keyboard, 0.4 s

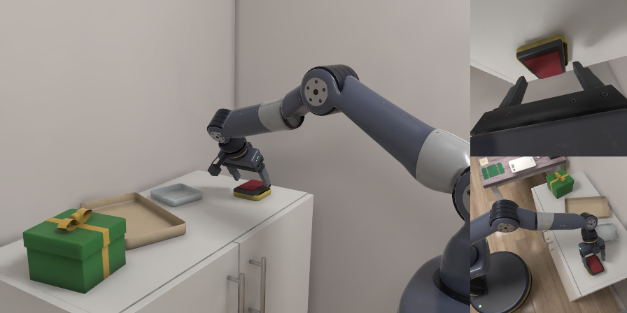R 50 442 1378, 34 79 52, -84 0 55, 88. Camera 494, 0 26 96, 100 -1 0

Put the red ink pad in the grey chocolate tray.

> d2 f11 w3
